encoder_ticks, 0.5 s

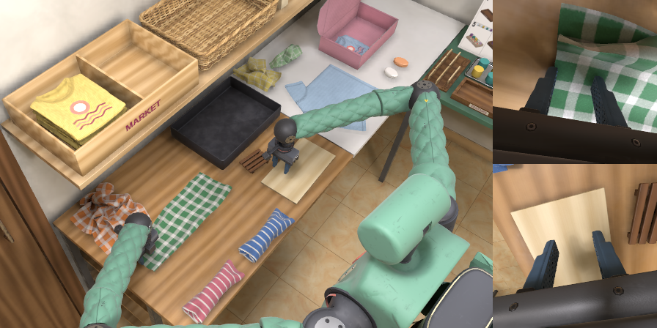R joints 80 62 -92 122 80 -83 -35, 639 -288 917, 0 0 -100, 100 9 0, 43. L joints 91 49 -115 101 85 -66 63, 765 284 820, 0 0 -100, 16 -99 0, 42. Torso joints 695. Base. Camera -25 700 2474, 39 -46 -80, -73 -68 4
2962,2752,999,3434,2958,1106,1653,43,3086,2603,742,3200,3019,1297,2761,42,695,0,0,2048

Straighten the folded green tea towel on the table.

2962,2752,999,3434,2958,1106,1653,43,3081,2601,742,3197,3016,1300,2761,42,695,0,0,2048
